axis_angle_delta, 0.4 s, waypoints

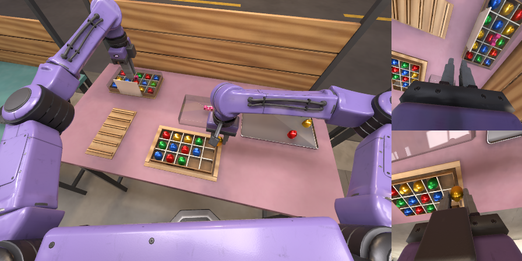R 403 -97 947, 0 -1 -100, -25 -97 1, 31. L 672 242 1033, 0 0 -100, 100 -8 0, 17. Base. Head -2 58. Camera 119 -2 1463, 53 -2 -85, -3 -100 0

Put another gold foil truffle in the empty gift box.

right position: -5.6 8.6 -2.0; rotation: 0.93 0.27 0.24 0.3; gripper: 2.6
left position: 0.0 0.0 -0.1; rotation: -0.77 -0.60 0.20 0.1
base: 0.0 0.0 0.1
